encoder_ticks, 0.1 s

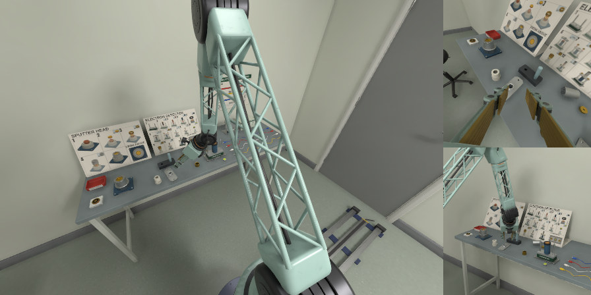R joints 8 42 124 111 34 20, 808 65 117, 47 46 -75, 71 -71 1, 52. Torso joints 153. Base. Camera 56 167 776, 69 -39 -61, -49 -87 0
2141,2521,3460,3314,2434,2271,52,153,0,0,2048

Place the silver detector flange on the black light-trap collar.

2118,2552,3439,3299,2448,2267,52,153,0,0,2048
